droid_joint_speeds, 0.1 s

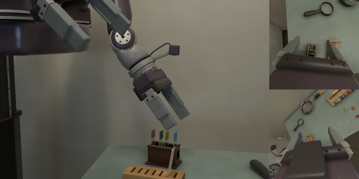R joints 54 -3 35 140 -50 -41 28, 324 -364 307, 72 -13 -69, -39 -89 -24, 94. L joints -49 27 69 64 60 -24 150, 425 -109 116, 59 -14 -79, -24 -97 -1, 94. Torso joints 864. Camera 470 -860 292, -19 97 -15, 98 19 0

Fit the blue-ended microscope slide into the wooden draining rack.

[0.00, 0.01, 0.00, -0.01, 0.00, 0.00, 0.00, 0.00, 0.00, 0.32, 0.05, -0.31, -0.10, -0.03, 0.11, 0.43, 0.001]
